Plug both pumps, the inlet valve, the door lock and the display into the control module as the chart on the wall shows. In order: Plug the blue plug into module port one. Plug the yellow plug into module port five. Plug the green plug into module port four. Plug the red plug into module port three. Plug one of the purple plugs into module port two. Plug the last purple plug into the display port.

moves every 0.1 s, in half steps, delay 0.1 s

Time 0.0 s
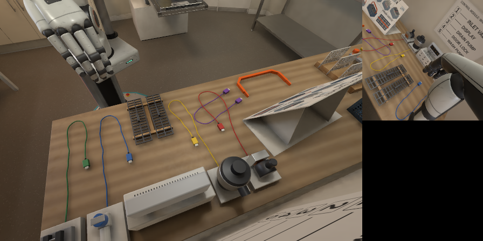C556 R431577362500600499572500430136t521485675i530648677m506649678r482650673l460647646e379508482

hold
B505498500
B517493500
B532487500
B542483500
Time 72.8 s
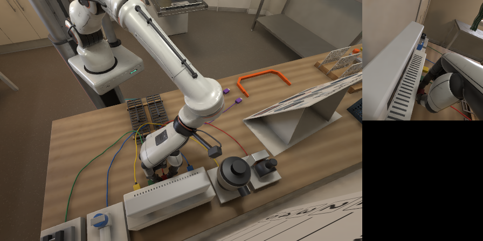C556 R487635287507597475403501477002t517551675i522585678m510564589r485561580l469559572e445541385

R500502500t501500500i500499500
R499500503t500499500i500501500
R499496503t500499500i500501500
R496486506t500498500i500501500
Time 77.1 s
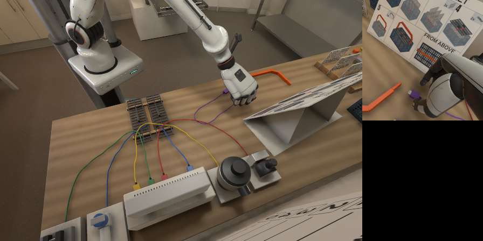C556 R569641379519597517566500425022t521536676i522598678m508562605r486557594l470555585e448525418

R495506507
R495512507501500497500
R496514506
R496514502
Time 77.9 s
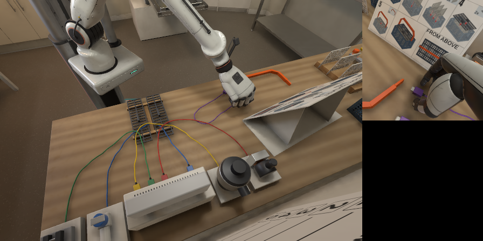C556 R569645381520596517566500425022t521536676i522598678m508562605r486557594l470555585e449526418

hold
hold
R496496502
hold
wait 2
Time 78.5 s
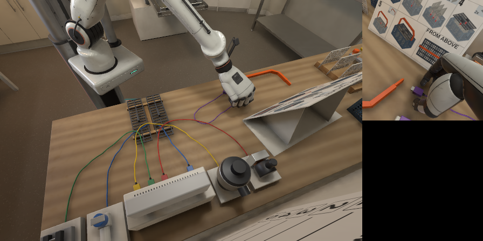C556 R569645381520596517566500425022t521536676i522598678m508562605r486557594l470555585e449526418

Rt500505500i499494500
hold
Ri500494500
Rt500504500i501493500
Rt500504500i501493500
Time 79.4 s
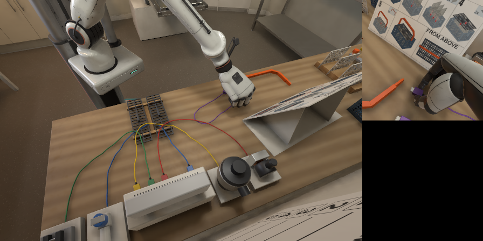C556 R569645381520596517566500425006t521545677i523583678m508562605r486557594l470555585e449526418

R497498499t501512496i502488496m501500497r500501497l500501497
Rt502521493i503480492m501500495r500500496l501500496
Rt503524492i503478491r500500496l501501496
R497490499t503524492i503477491m500500495r500500496l501501496
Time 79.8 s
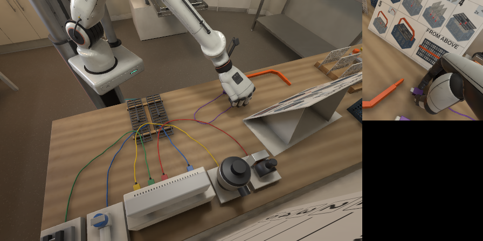C556 R569645381520596517566500425004t521546676i524582678m509562601r486557590l470556581e449526418

R497480499m500500496r500500496l501501496
R492460497500506500500m500500496r500501496l501501497
R479440493500514500500m500500496r500501496l500501497
R463428484498524501500
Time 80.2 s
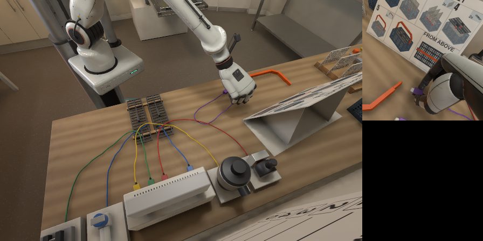C556 R568639380521596517563500423004t521547676i523581678m509562597r486557585l470557577e447524419

R449426478499536503500m500500496r500501496l500501497
R440436469501544502500m500500496l500501497
R433446459501548502500
R430462447499550503500m500501497r499502498l500501499
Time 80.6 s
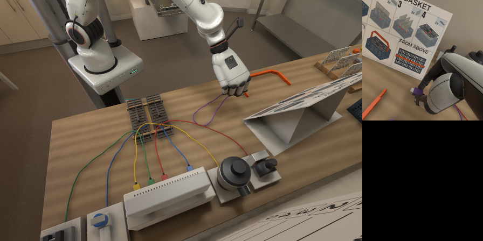C556 R557625374525596511539500408004t521547676i523582678m509563592r486558581l469559573e437517423

R428478439499550503500
R430492434499548503500
R431496431499548503500r500502499
R431496431499546503500
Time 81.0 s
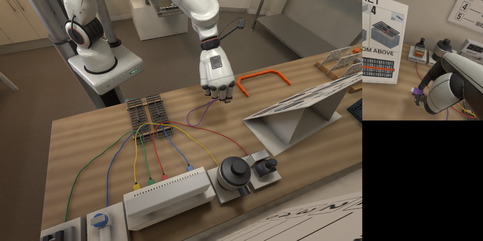C556 R543620360527596501504500400004t521547676i523582678m509564589r486560580l469559572e431514423

R429494432500546504500
R431496431500548504500
R433496431497548504500
R434498432497548504500
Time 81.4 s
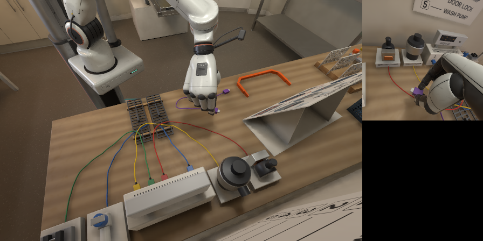C556 R528619345526596492469501405004t521547676i523582678m509564589r486561579l469559572e431514420

R431496431499548503500
R431498431499548503500
R433502431499548503500
R435512431499548503500
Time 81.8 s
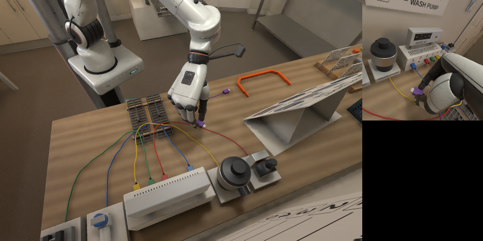C556 R513619329521596484438500421004t521547676i523582678m509564589r486561579l469559572e433516415

R438520432499548503500
R438528432499548503500
R440532431498546501500
R450538433498540501500
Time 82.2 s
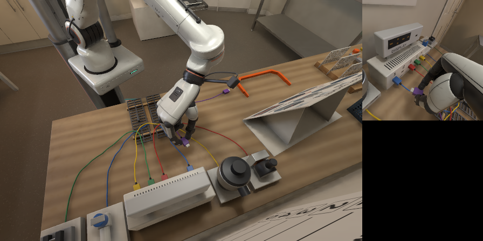C556 R500624314514597478415500448004t521547676i523582678m509564589r486561579l469559572e438522406

R465542437498532501500
R482540444498522501500
R498532454
R508520467
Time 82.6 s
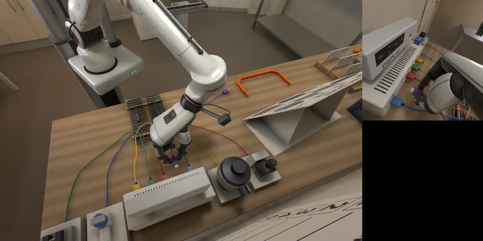C556 R494633300508597475406500467004t521547676i523582678m509564589r486561579l469559572e445534393

R507510479
R503502488
hold
hold
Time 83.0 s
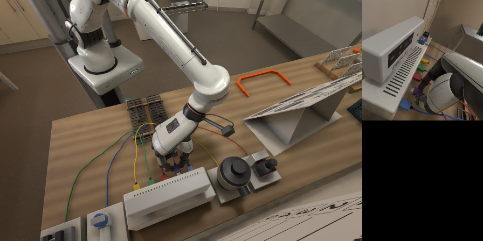C556 R495635296508596475406500467004t521547676i523582678m509564589r486561579l469559572e446537391

Rt505524492
hold
hold
hold
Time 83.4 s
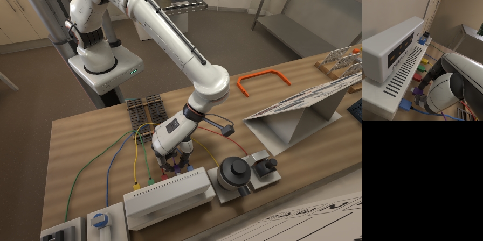C556 R495634296508596475406500467004t522547676i523582678m509564589r486561579l469559572e446537391

R499498503
hold
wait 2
R497498499500502500500t504526491i504476490
R496500495501504497500
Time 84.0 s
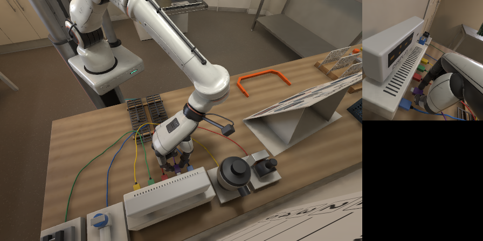C556 R496634297508596475406500467004t522547676i523582678m509564589r486561579l469559572e446537391

R495500494
R497498495499502498500
R500496496499500498500
R501498493
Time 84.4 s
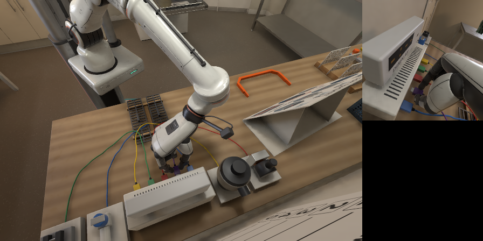C556 R495635295509596474405501469004t522547676i523582678m509564589r486561579l469559572e446538391

R501498493
R501498493500502500500
R501498493500506500500
R503500492500510500500
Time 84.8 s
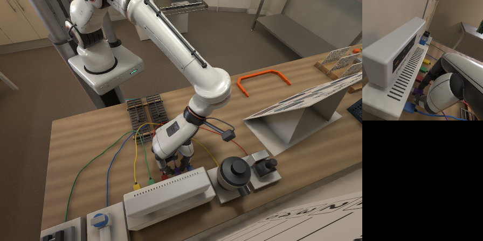C556 R496634294509596475405501470004t521547676i523582678m509564589r486561579l469559572e447539390

R505500491500512500500
R505502488497512499500
R506502486497510499500
R506502484500506500500
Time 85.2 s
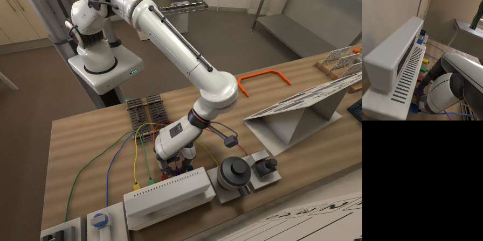C556 R497635293507596474402501479004t519548676i522582678m509564589r486561579l469559572e449544387

R505500482
R501502484499496498500t505525492i505474490
hold
R502502490
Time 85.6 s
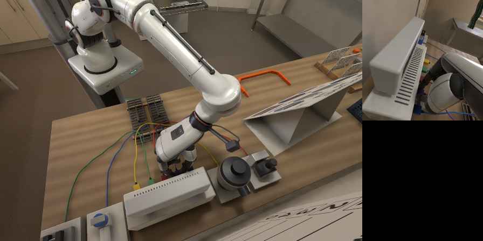C556 R497635291507596474402501479003t517549675i523583678m509564589r486561579l469559572e450547386

hold
hold
R500502496t504511497i501485495
R498502501t501500500i500499500
R497500504t500499500i500501500
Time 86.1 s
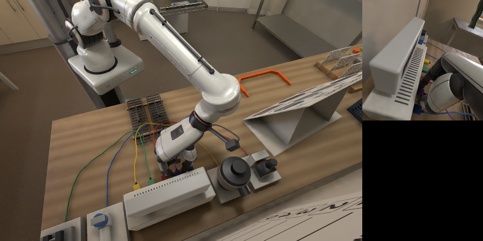C556 R497635291507596474402502479003t517549675i523584678m509564589r486561579l469559572e450546386

R497496504t500499500i500502500
R495486504t500499500
R494474510t500498500i500502500
R492464520t502491500i499509499m500499506r500498505l501497503
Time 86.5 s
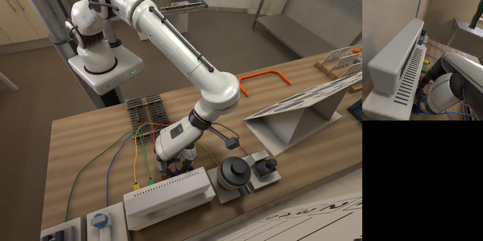C556 R497633292507596474402502479006t517547675i524586679m509564589r486561579l469559572e449545387

R488460530t503485501i499514500l500498504
R483456546t503486501i498514500m500496507r500498509l501498508
R477454562t502492501m500499508r500498507l501499506
R474456570m500500509r500500505l500500502
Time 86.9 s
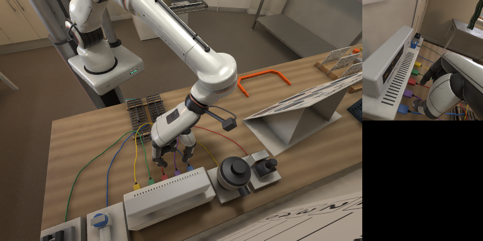C556 R494624300508596473402502478027t520532676i522602678m509560597r486558588l469556579e446536392

R473460571t501499500r500500503l500500502
R475464568r500500503l500500502
R477468562m500501501
R481476552502502504500r500499502l501500502
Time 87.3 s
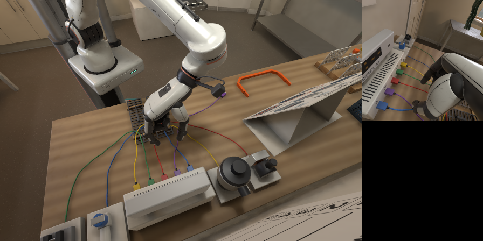C556 R489616315508596473402502478030t521530676i522604678m509561605r486558592l469556582e438524402

R484480541
R488486526l501499501
R492492515l500499501
R496496506
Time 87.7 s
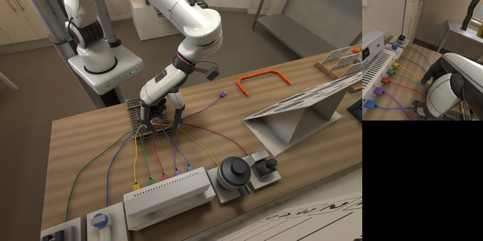C556 R486612322507596473402501479031t521530676i522604678m509562605r486557594l470555584e433519408

hold
hold
hold
B502506500
B506516500
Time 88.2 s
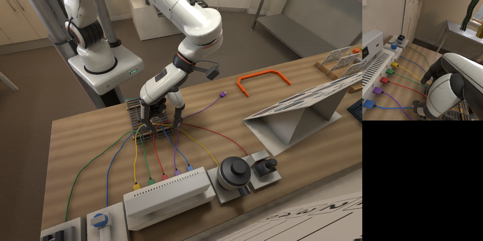C556 R486612323507596473402501479031t521530676i522604678m509562605r486557594l470555585e433519408

B511528500
B515538500
B518547500
B520553500
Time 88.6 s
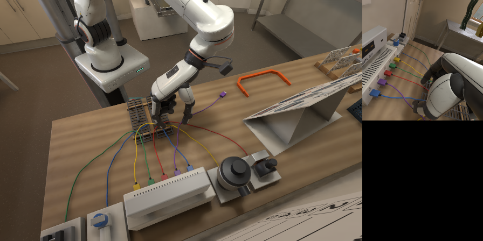C556 R497612327507596474402501479031t521530676i522604678m509562605r486557594l470555585e444519413

B522558500
B523560501
B523560501
B522557500
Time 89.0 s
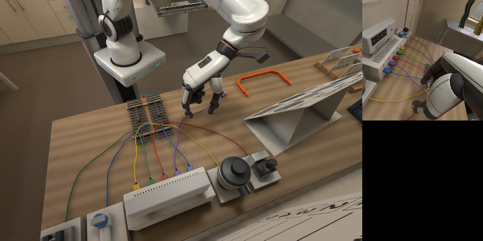C556 R521612339507596474402501479031t521530676i522604678m509562605r486557594l470555585e468519424

R496498502 B520552500
B518546500
B515538500
B510527500
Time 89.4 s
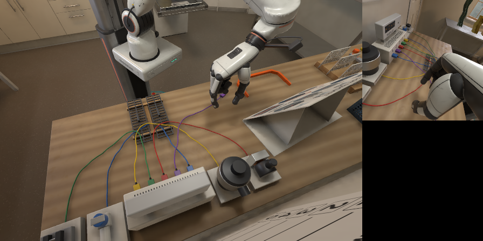C556 R545612350506596473402501479031t521530676i522604678m509562605r486557594l470555585e494519436

B506516500
hold
hold
hold
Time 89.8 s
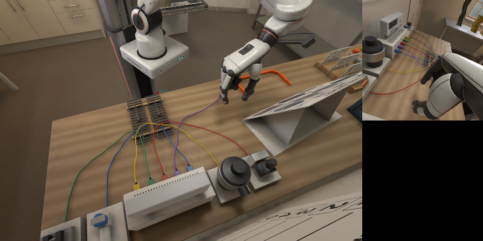C556 R551612353506596473402501479031t521530676i522604678m509562605r486557594l470555585e498519438

hold
hold
hold
hold
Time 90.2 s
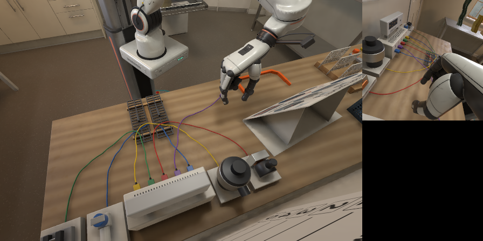C556 R551612353507596473402501479031t521530676i522604678m509562605r486557594l470555585e498519438

R498498505500494500500t500504500i500494500
R497498512500484500500
R496498524500472500500t500504500
R497498535500460500500t500503500i500495499r500500499
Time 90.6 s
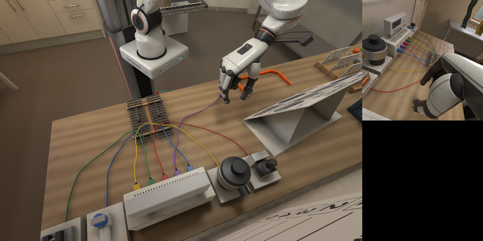C556 R551613354509596474404501471025t521534676i522599678m509562605r486557594l470555585e496518440

R496498542500452500500t501510498i501489497m500500497r500501497l501501497
R497498544502448499500t500499500i500498500m500500501r499500500l501500500
R495498545502446499500t500498501i499504501
R497498544500446500500r500500502
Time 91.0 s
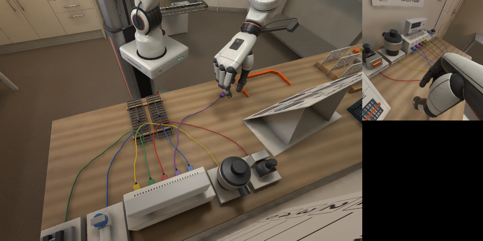C556 R551613363517596479421501438018t522538676i522593678m509562604r486557593l470555584e485511449

R498504541499446498500
R498510537501446497500
R495516531502446499500
R495522527500446500500
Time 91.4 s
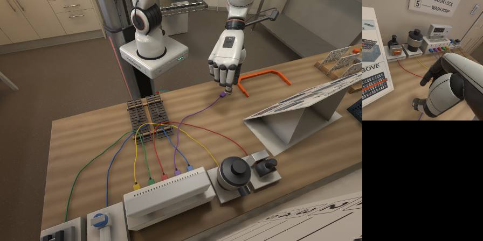C556 R552615372524596488453500412022t521536677i522597678m509562606r486557594l470555585e471506458

R496528524500446500500
R497532521501448497500
R499536521501448497500
R498536519501448497500
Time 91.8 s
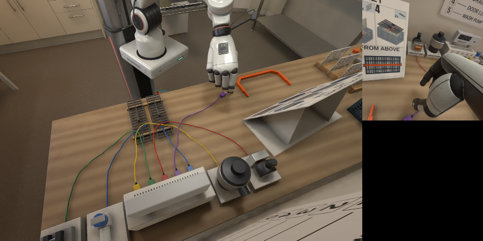C556 R552623379526597500497500400022t522536677i522597678m509562606r486557594l470555585e461505463

R499530516500454500500
R500526513500460500500
R499524512501464497500
R500518509501472497500
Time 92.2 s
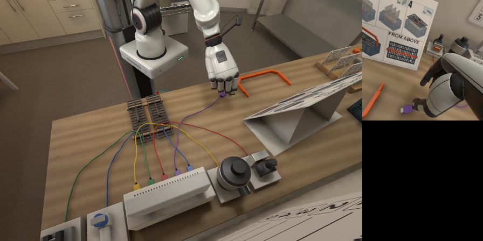C556 R552629383524597507527501404022t522536677i522597678m509562606r486557594l470555585e461505463

R499510503499480498500
R498508501499486498500
R498506501
R498502501502498499500
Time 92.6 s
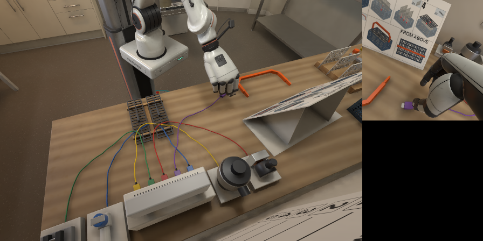C556 R552632384524597510540500408022t522536677i522597678m509562606r486557594l470555585e462505462

R498498501500498500500
hold
hold
hold
R498500501500496500500
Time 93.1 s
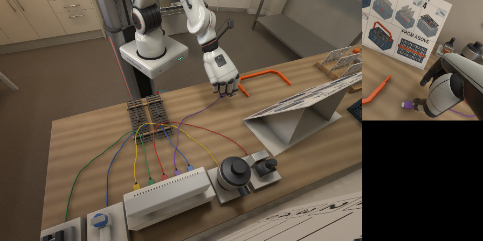C556 R552632384524597511541500409022t522536677i522597678m509562606r486557594l470555585e462505462

R498500501500494500500
R498500501502492499500
R499500503502488499500
R500498504500488500500
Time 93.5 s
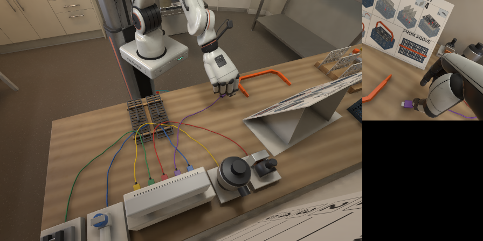C556 R552632384523597512544500410022t522536677i522597678m509562606r486557594l470555585e462505461

R500498504500488500500
R499498503499486498500
R500500504499482498500
R502500508500478500500
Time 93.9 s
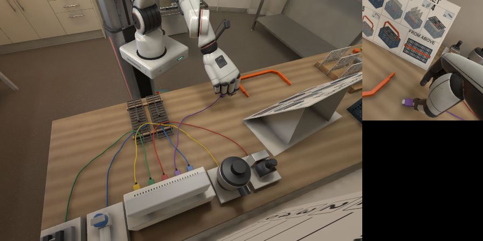C556 R552632385522597514553500415022t522536677i522597678m509562606r486557594l470555585e463505461

R502500508502474499500
R502504508502472499500
R501514506499476498500
R500524509499482498500
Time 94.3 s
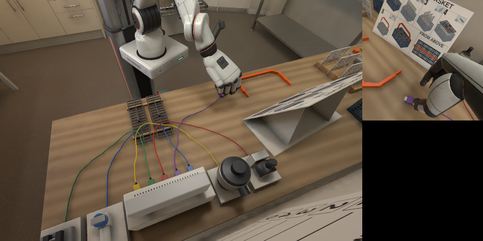C556 R552633387519597518568500426022t522536677i522597678m509562606r486557594l470555585e464505458

R497530508502490499500
R498528505
R499520503500500500500
R499512503
